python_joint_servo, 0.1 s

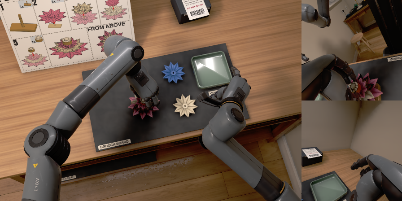R joints 2 49 -21 131 -2 -84 98, 539 -298 176, 43 13 -89, 61 -77 19, 71, tips 17 -13 122, 29 105 124, 6 44 75, -13 40 67. L joints 70 16 -59 54 107 -90 -93, 553 -49 86, -3 -4 -100, 77 64 -5, 29, tips 17 -24 123, 26 -70 124, 6 -69 124, -13 -40 67. Torso joints 687. Camera 128 -9 1280, 33 -5 -94, -12 -99 1
right.servo_j([0.028, 0.850, -0.363, 2.287, -0.040, -1.472, 1.705])
right.gripper.move(0.071)
right.move_thumb(0.017, -0.013, 0.122)
right.move_index(0.029, 0.105, 0.124)
right.move_middle(0.006, 0.044, 0.075)
right.move_ring(-0.013, 0.040, 0.067)
left.servo_j([1.224, 0.276, -1.034, 0.945, 1.862, -1.578, -1.626])
left.gripper.move(0.029)
left.move_thumb(0.017, -0.024, 0.123)
left.move_index(0.026, -0.070, 0.124)
left.move_middle(0.006, -0.069, 0.124)
left.move_ring(-0.013, -0.040, 0.067)
torso.move(0.687)

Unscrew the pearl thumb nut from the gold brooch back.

right.servo_j([0.029, 0.850, -0.363, 2.287, -0.039, -1.471, 1.704])
right.move_index(0.029, 0.105, 0.123)
right.move_middle(0.006, 0.043, 0.075)
left.servo_j([1.230, 0.262, -1.033, 0.920, 1.862, -1.592, -1.648])
left.gripper.move(0.021)
left.move_thumb(0.017, -0.027, 0.123)
left.move_index(0.026, -0.066, 0.124)
left.move_middle(0.006, -0.064, 0.124)
left.move_ring(-0.013, -0.040, 0.066)
